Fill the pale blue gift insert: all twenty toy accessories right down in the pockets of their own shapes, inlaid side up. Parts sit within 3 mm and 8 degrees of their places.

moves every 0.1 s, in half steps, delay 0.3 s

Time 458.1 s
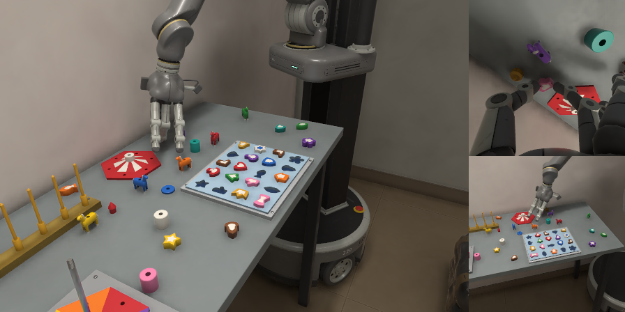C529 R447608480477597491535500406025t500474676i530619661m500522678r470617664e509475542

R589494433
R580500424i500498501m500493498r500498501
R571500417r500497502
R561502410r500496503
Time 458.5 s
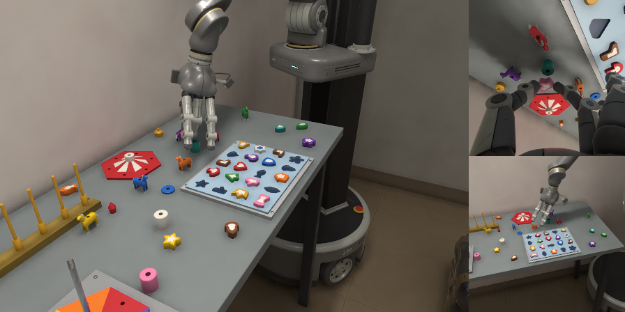C529 R467602471477597491535500406025t500474676i530612667m500522678r470616664e522469539

R551502401r500496503
R542504391
R533506387
R519518395498498499500
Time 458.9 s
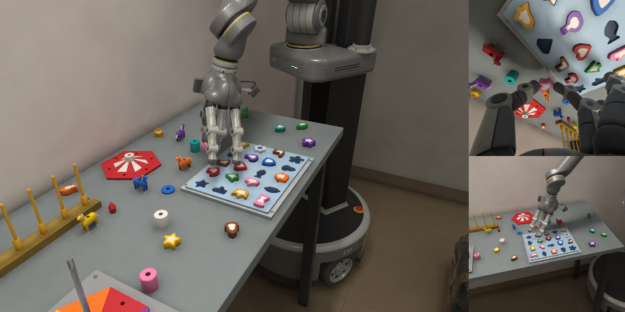C529 R484602450477597492535500406025t500474676i530610668m500522678r470613666e528472529

R510528411
R505526437
R502518459
R500508481
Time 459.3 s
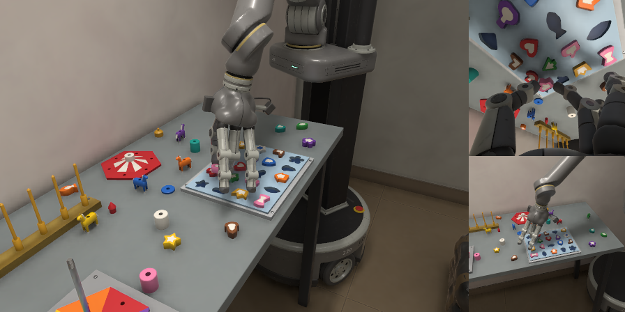C529 R490605426478597492535500406025t500474676i530610668m500522678r470611668e529484514

hold
hold
R500498500
hold
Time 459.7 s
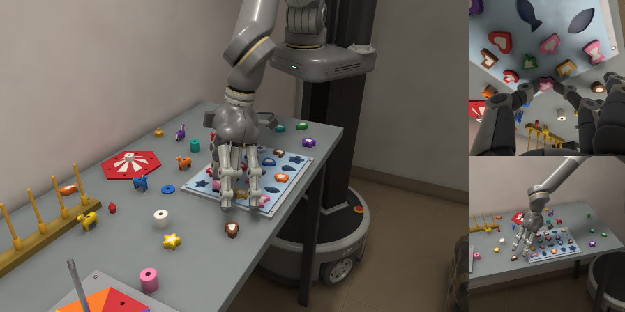C529 R491608418478597492535500406025t500474676i530610668m500522678r470611668e529492507

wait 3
R498502499500502500500
R499504498
R501506498500502500500
R500506500
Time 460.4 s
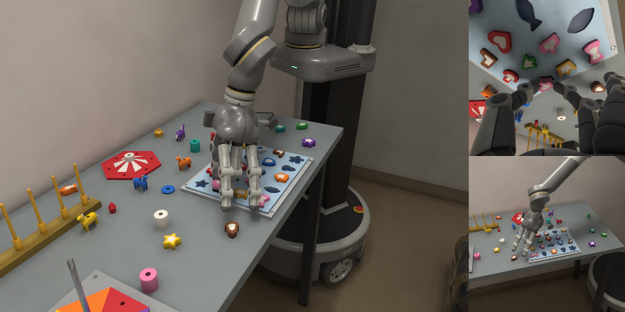C529 R491608418478597491536500407025t500474676i530610668m500522678r470611668e529492508

R500506500
R500506500
R500504500
hold
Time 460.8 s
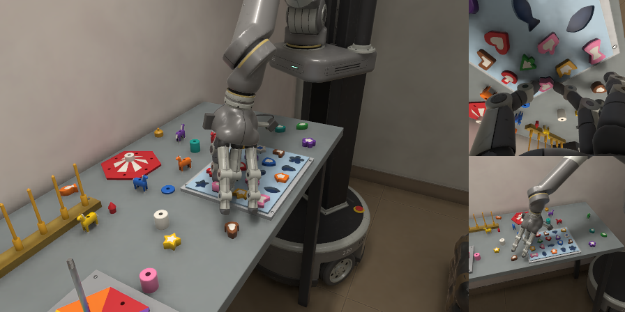C529 R491609418478597491534500406025t500474676i530610668m500522678r470611668e529493507

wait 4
Rt500502499m500497499
R500500500t500499500m500499500
R500498500t500498500m500502500
R498496499500502500500t500497500m500503500
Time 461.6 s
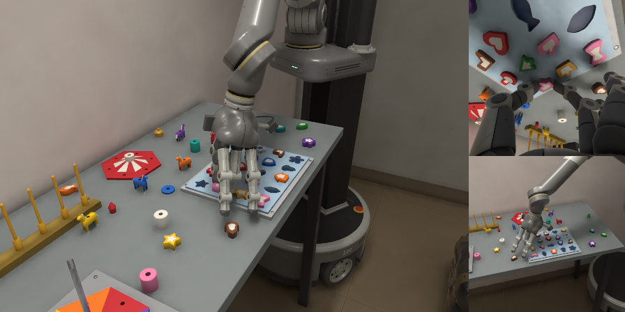C529 R491610418477597492534500406025t500474676i530610668m500522678r470611668e529494506

R491490495496510499500t500496500m500504500
R482480490491520495500t500492500i500504497m500508500r500504497
R469468484484532491500i500509494m500508500r500509494
R460462479481544488500i500510493r500511492
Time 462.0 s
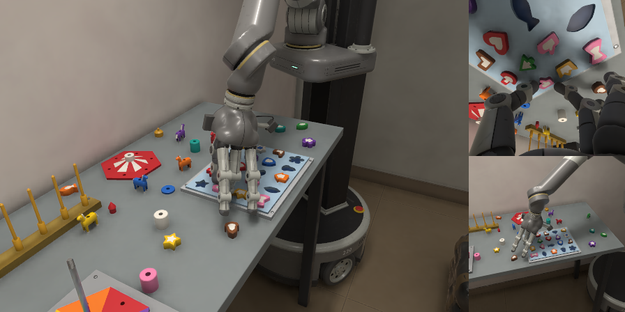C529 R490610418477597492533499406030t500472676i530610668m500525679r470611668e529494506

R454470471476554484500t500498500i500509493r500509493
R455486463474560482500i500506495r500505495
R455498461475564478500r500503497
R460502459474564475500i500503498m500500499r500503497
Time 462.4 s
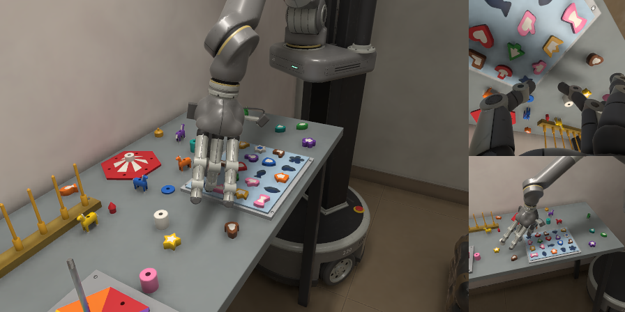C529 R484603414481597485505486401044t500465676i530619662m500532679r470620661e526493508

R465500456474562475500r500503497
R470500453477562474500
R476500449477562472500r500503497
R481502446478560470500r500503497
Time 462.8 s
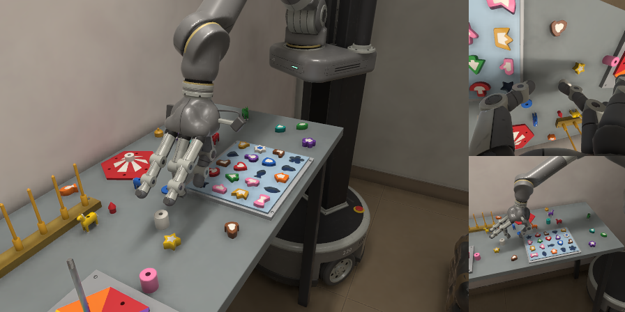C529 R476602406487596476461473412045t500465676i530624657m500533679r470621660e521499507

R485500445478560468500
R490504445481560467500r500503497
R495516448484550470500r500503497
R499526456487540473500r500506494
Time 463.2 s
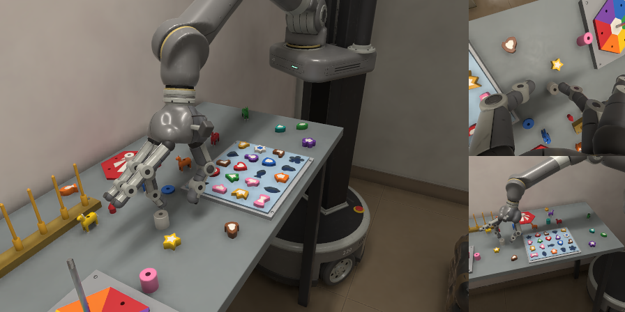C529 R470602393495593463416476451045t500465676i530625657m500533678r470619662e517509503

R499524468489530480500
R500516481493518489500
R501506490495508494500
R499502496498502499500
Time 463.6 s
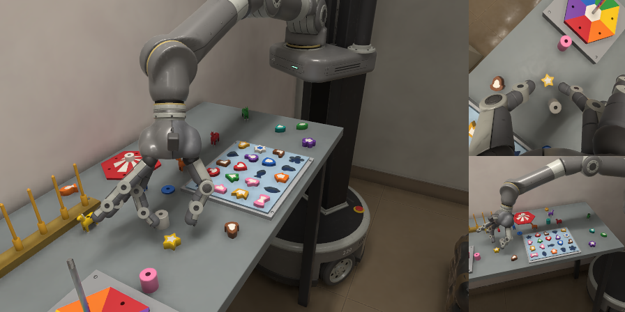C529 R469605383500590456402492484045t500465676i530625657m500533678r470618663e515523499

hold
hold
hold
hold
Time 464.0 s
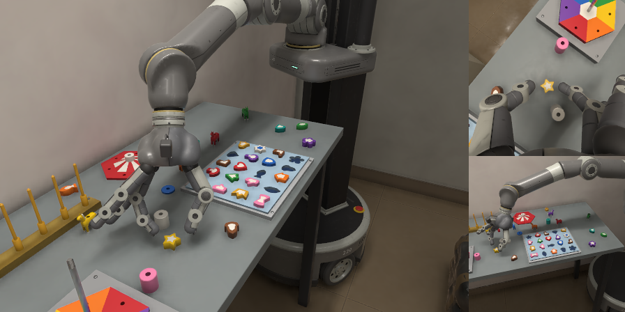C529 R469607380500588453400497493045t500465676i530625657m500533678r470619662e514528498

hold
R499510502t500505500m500496500
R499524502
R500528500t500505500m500496500
R500522500t500505500m500496500
R500512500t500505500m500496500
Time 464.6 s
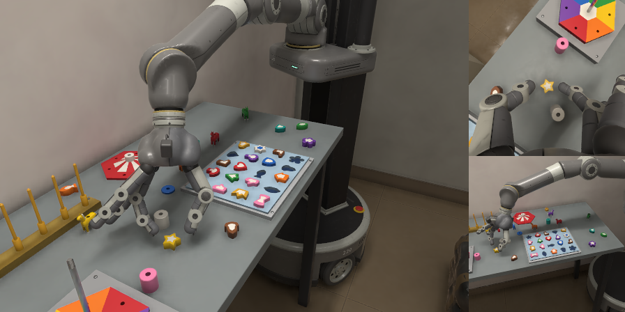C529 R469608380500588453400496493044t500466676i530625657m500532678r470619662e514528498

R500508500t500505500m500496500
Rt500505500m500496500
R500498500t500505500m500496500
R500492500t500505500m500496500
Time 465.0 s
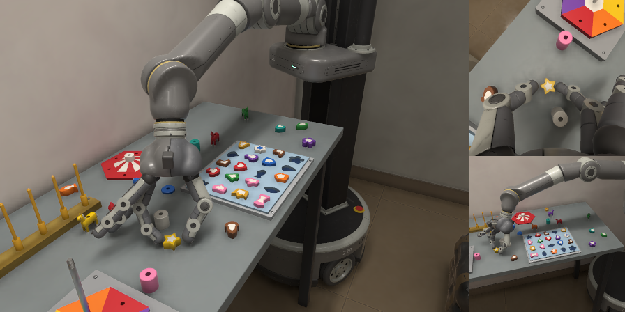C529 R469613380500588453400496493032t500472676i530625657m500527678r470619662e514530498

R501482502t500502499m500497499r500505495
R503468518500502500500t500502499i500496503m500495499r500502498
R506456535500506500500t500503499i500495505m500493498r500501500
R509448553500508500500t500504499i500493506r500499500
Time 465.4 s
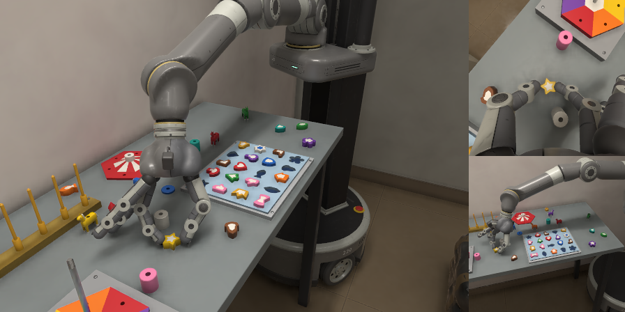C529 R469613380500588453400497493026t500476676i530625657m500525678r470619662e514530498

R512448564500510500500i500492506m500495499
R510460576500514500500i500495504r500497502
R507482592502516499500i500496503r500494504
R504498602502516499500i500496503m500494498e523416549
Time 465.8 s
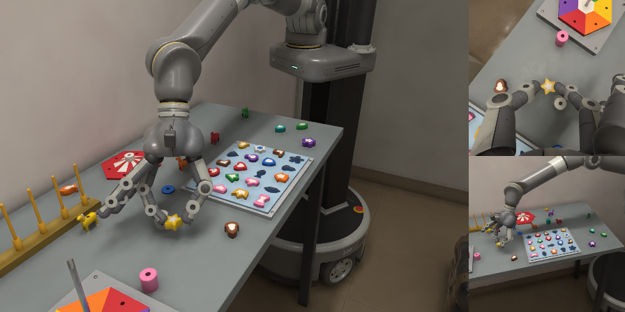C529 R470604387498588453400496497025t500476676i530620661m500524678r470618663e515512503

R501504605502518499500e523426549
R498502608502520499500
R490502608502520499500
R484502608502518499500
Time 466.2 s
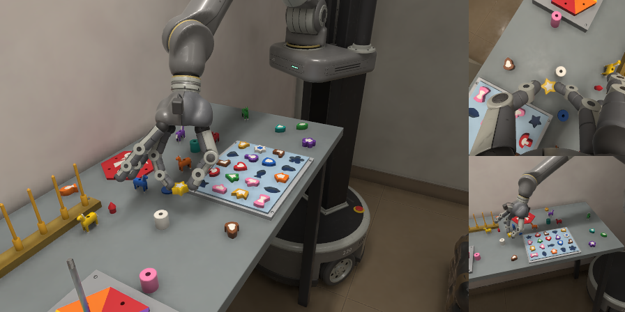C529 R472599406493588453400496508025t500476676i530614666m500524678r470612666e519490514

R481502605502518501500
R472500604502518501500
R468500603502520499500
R464514596501518498500
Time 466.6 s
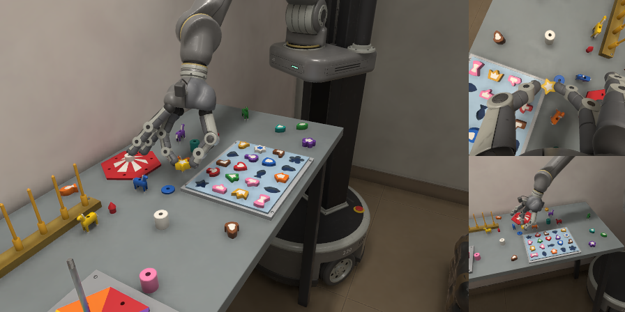C529 R470599430486588454403497523025t500476676i530612667m500524678r470611667e521477527

R467538582501516498500
R472552563502512499500
R481548540502508501500
R489534524
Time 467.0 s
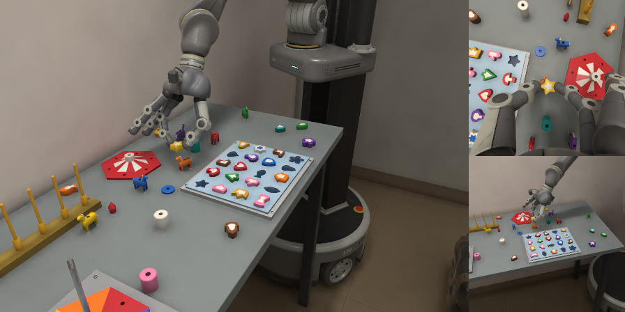C529 R463600452480588457407497537025t500476676i530612667m500524678r470611667e520470538

R495522511
R499512502
hold
hold
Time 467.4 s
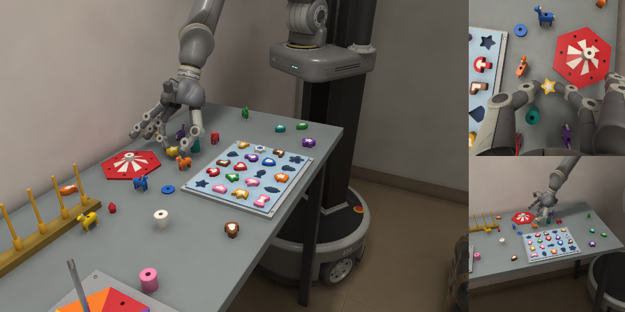C529 R458609462477588459410497543025t500476676i530612667m500524678r470611667e513473540

hold
R500508500
R500514500
hold
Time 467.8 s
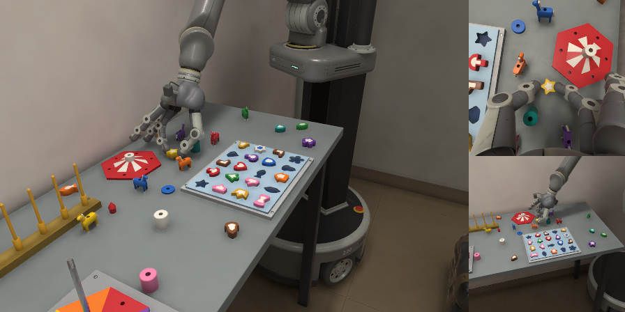C529 R458611463477588459410496543025t500476676i530612667m500524678r470611667e512473540

R500502500
hold
hold
Rt500503499m500496499r500499501
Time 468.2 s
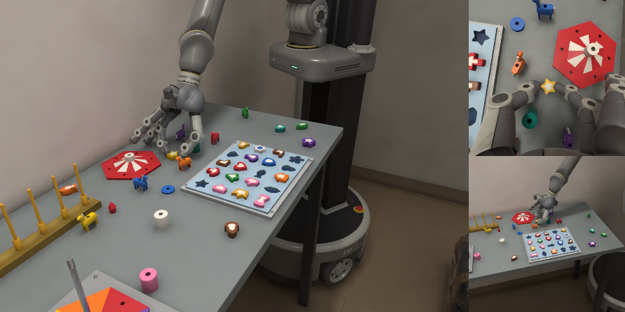C529 R458613462477588459410496543025t500476676i530612667m500524678r470611667e511474539

R499498502t500501500m500499500r500500501
Rt500499500m500501500r500501500
R500496500501502498500t500498500m500502500r500500499
R499488498508502494500t500496500m500503500
R499480496516500488500t500495500m500504500
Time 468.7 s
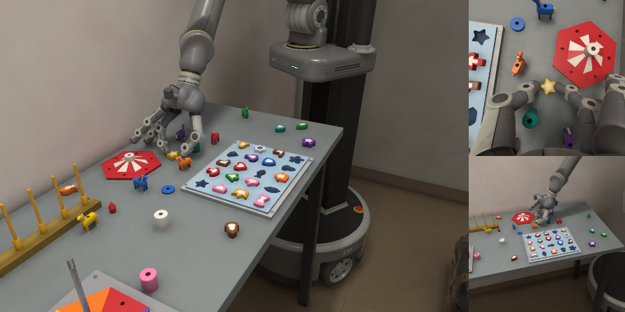C529 R458613463477588459410496543025t500476676i530612667m500524678r470611667e511474540

R498474493524500482500t500490500i500506495m500507500r500507495e536506457
R495474494533500481500i500510493r500508495e520518456
R493480496537500480500i500511492r500508495e507532450
R495490494539500481500i500508494r500507495e499546443
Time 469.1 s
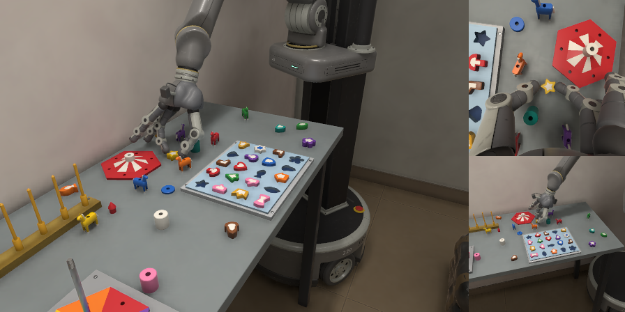C529 R458611462481591464410498543032t500473676i530612667m500527678r470611667e516474535

R497498495534500485500r500505496
R497502497524500491500i500502498r500504497
R498500499512500495500
hold
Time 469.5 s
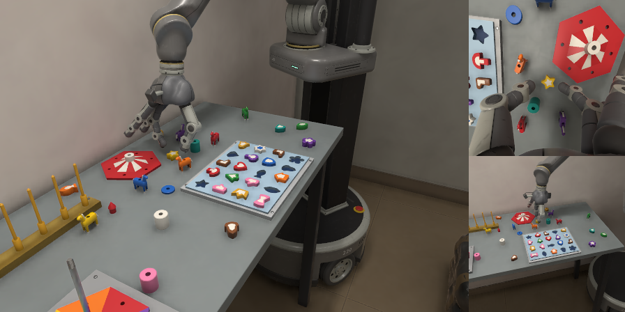C529 R458607462496599489410501543045t500465676i530623659m500533678r470621660e518480525

hold
hold
hold
hold
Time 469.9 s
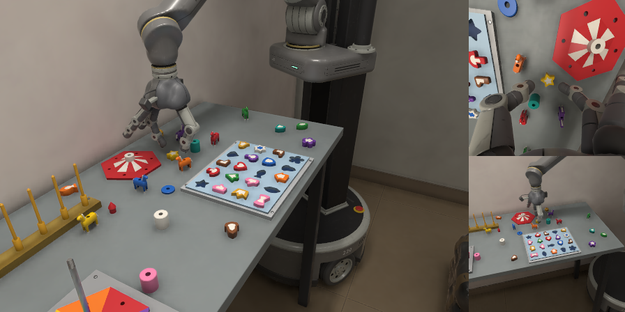C529 R457607462500600500410500544045t500464676i530624657m500533678r470624657e517485520

R500512500t500506500m500494500
R499524502500502500500
R499528502t500506500m500494500
R499524502t500506500m500494500
R500516500t500506500m500494500
R500508500t500506500m500494500
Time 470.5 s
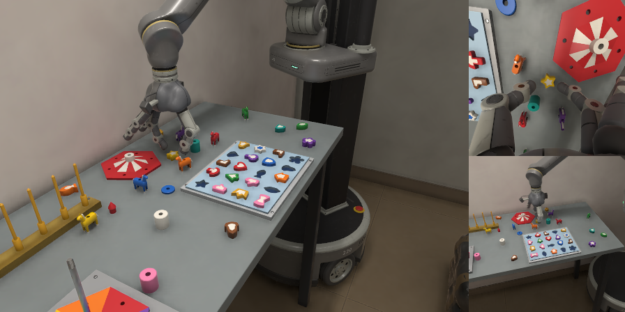C529 R457609462500600500410500544038t500468676i530625657m500529678r470624657e517486519

R500500500t500506500m500494500
R500496500t500502499i500499501m500496499
R500490500t500503498i500495504m500494497r500497503
R501482498i500493506m500494497r500495504
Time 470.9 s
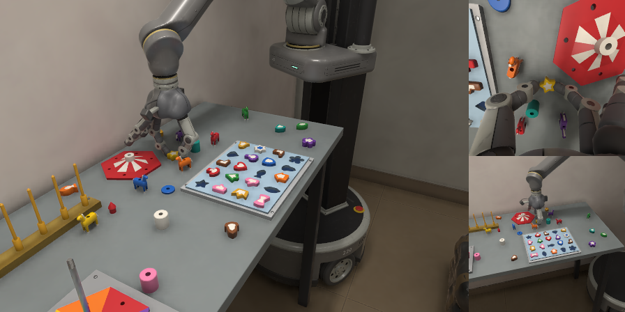C529 R457613462500600500410500544026t500474676i530625657m500523679r470624657e516488518

R515470484500494500500i500493506m500495498r500494505
R534458464500488500500t500503499i500492506m500496499
R554446441500480500500
R566444426500474500500r500501499
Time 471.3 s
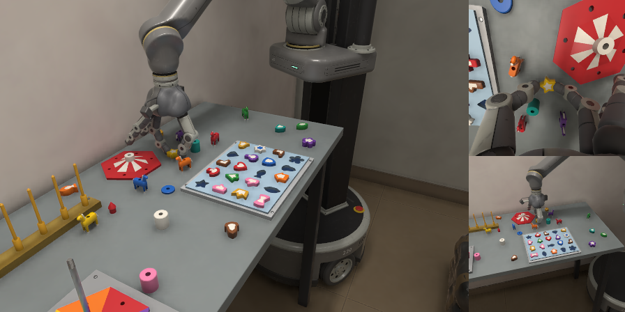C529 R457611462500600500410500544025t500474676i530621660m500522678r470622660e517487519

R569466419502470501500i500497502
R564492415502464499500
R550516419501462498500
R532528428498464499500
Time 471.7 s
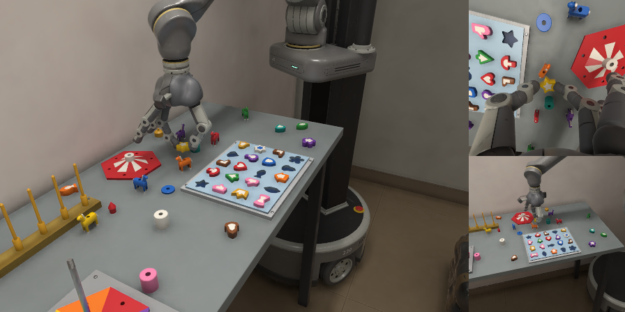C529 R466601452500600499406500534025t500474676i530613666m500523678r470615665e523484518

R516534446498468499500
R504536459500474500500
R499528475500482500500
R498516487498488499500
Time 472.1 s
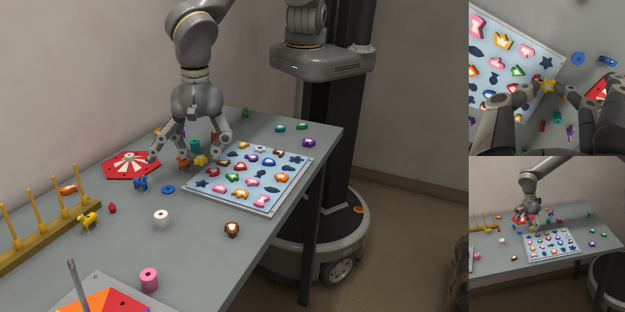C529 R479601434500600500400500507025t500474676i530611667m500523678r470613667e525492510

R497506495
hold
hold
hold
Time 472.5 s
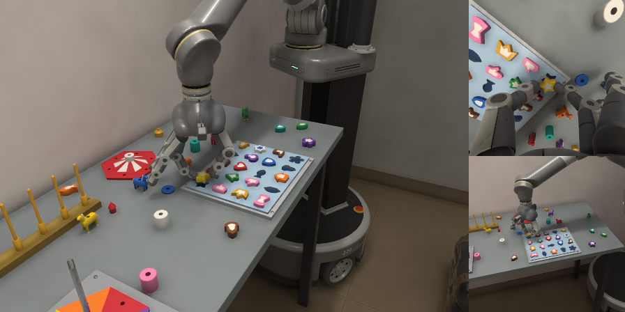C529 R480608426500600501401500489025t500474676i530611667m500523678r470613667e523499505

hold
hold
hold
hold
hold
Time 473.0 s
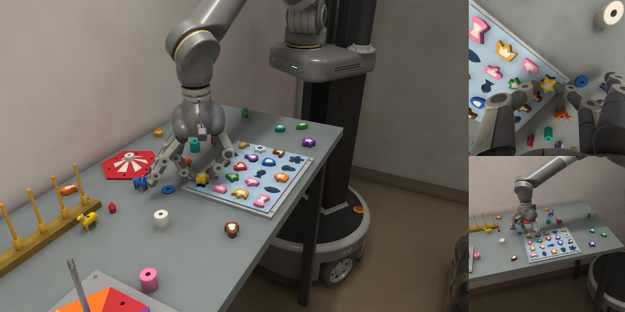C529 R480608426500600500401500488025t500474676i530611667m500523678r470613667e523500505

R498502499500498500500
R496504499500496500500
R498506499
R499506502
R499506502
R500506500
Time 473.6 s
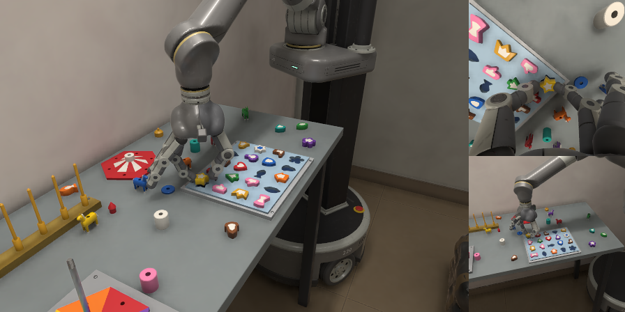C529 R479609426500600500401500486025t500474676i530611667m500523678r470613667e523500505

R500504500
R500502500
hold
hold
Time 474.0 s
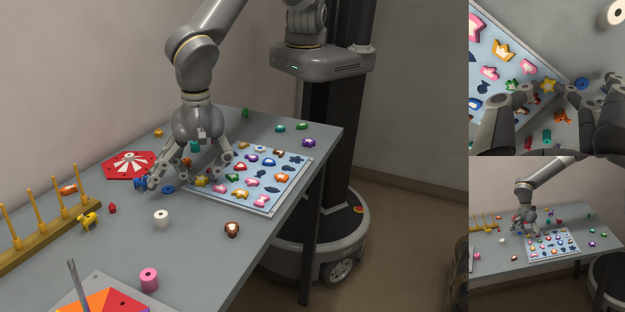C529 R479610426500600500401500486025t500474676i530611667m500523678r470613667e522501505

R500498500t500501500m500498499r500502499
Rt500501500m500499500r500501500
R500496500t500498500m500502500
R500496500t500497500m500503500
R500490500t500496500m500504500
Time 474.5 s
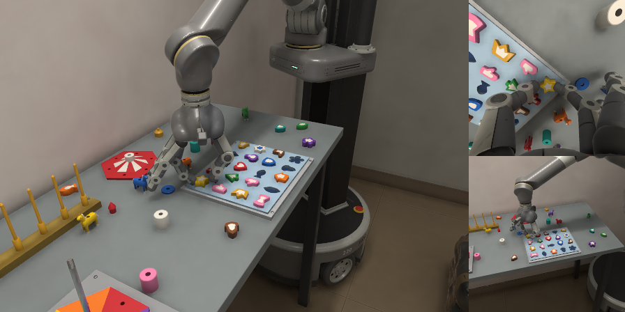C529 R479610426500600500401500486025t500474676i530611667m500523678r470613667e522501505

R502480501t500494500i500504497m500507500r500504497
R515468492498496499500i500508494r500508494
R529462482496492499500i500510492r500509492
R543472467492490498500i500509493r500506495
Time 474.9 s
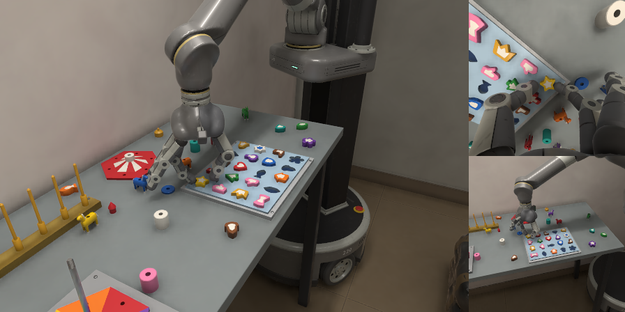C529 R479609426500600500401500486031t500471676i530611667m500525678r470612667e523500505

R554486454489486495500i500506495r500505496
R556496440487484494500r500508493
R549500427487482496500i500502498r500505496
R538500417485480495500r500503497
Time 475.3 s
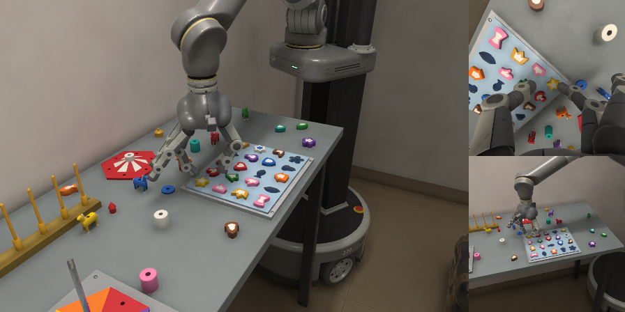C529 R483603423501600498402500483041t500467676i530619661m500531678r470618663e525497506

R525504411483480495500
R511514417485484495500r500502498
R501524429488486498500r500504496
R495524446490490499500
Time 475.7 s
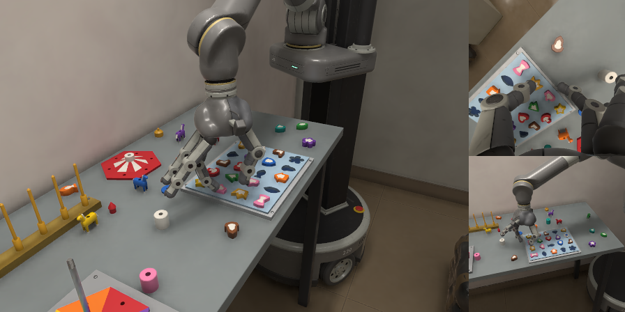C529 R496602406506599487405502468041t500467676i530624657m500531678r470623658e526503502

R494518465492494498500
hold
R497502497
hold
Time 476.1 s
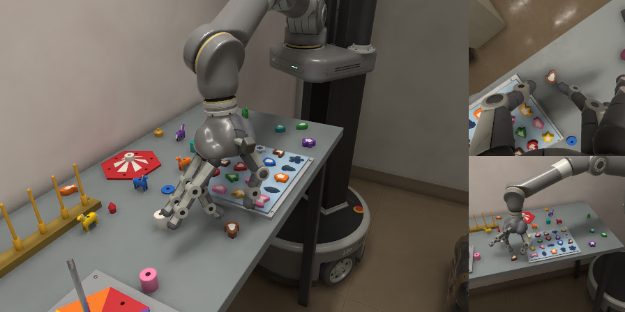C529 R497606390510597480409501458041t500467676i530625657m500531678r470622659e525521495

hold
hold
hold
hold
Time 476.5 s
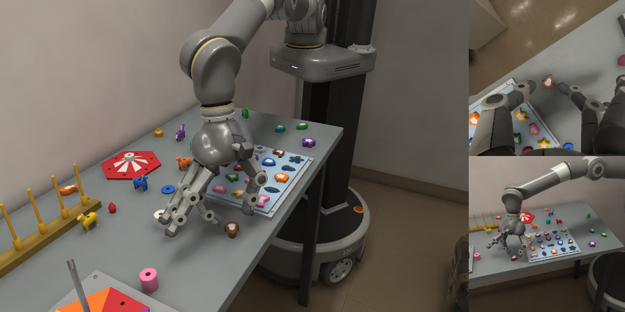C529 R497607388511597478410500457041t500467676i530625657m500531678r470622659e524525494

R501512498500502500500t500505500m500494500r500503497
R501524498
R500528500t500505500m500494500
R499522502t500505500m500494500r500503497
R499514502t500505500m500494500
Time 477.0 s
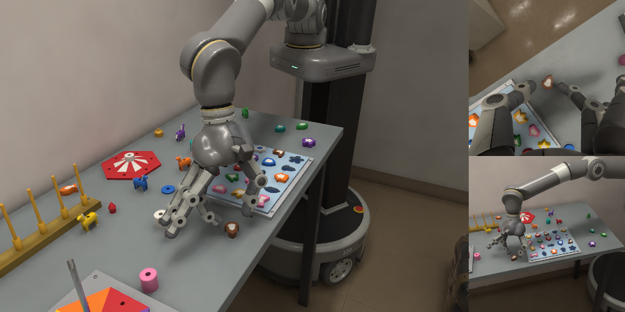C529 R497608388511597478410500457040t500467676i530625657m500530678r470622659e524525494

R500508500t500505500m500494500
Rt500505500m500494500
R501498502t500501500i500500501m500497499
R508492515499494502500t500502499i500496504m500495498r500501499
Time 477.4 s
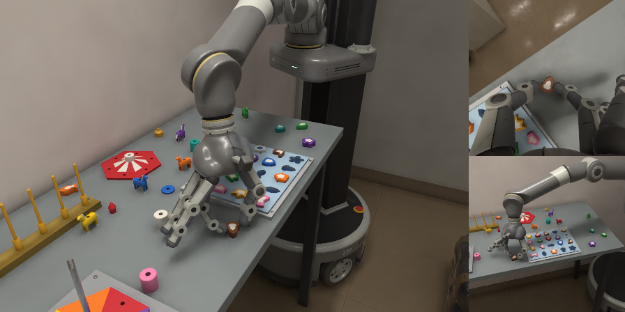C529 R497613388511597478410500457025t500474676i530625657m500522678r470621661e524527494

R518482531500484500500i500494505r500499501
R530466551500474500500t500505499i500493506m500494498r500498501
R540458569500466500500i500493505r500499501
R552456585500456500500t500505499i500493505r500499501
